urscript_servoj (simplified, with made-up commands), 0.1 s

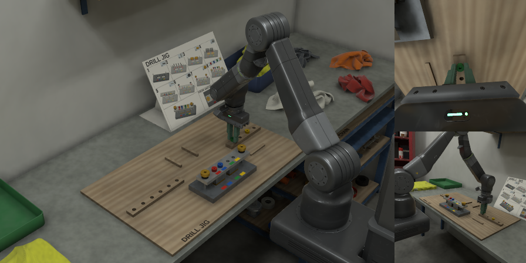R joints 12 52 84 0 44 -103, 558 -175 48, 0 0 -100, 100 1 0, 18. Torso joints 481. Base. Camera -458 1136 1163, 56 -62 -55, -74 -68 0
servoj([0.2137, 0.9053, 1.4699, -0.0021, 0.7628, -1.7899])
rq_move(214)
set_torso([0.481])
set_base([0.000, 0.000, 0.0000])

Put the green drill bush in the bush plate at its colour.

servoj([0.2026, 0.8375, 1.4894, -0.0021, 0.8102, -1.7790])
rq_move(255)
set_base([0.000, 0.000, 0.0001])
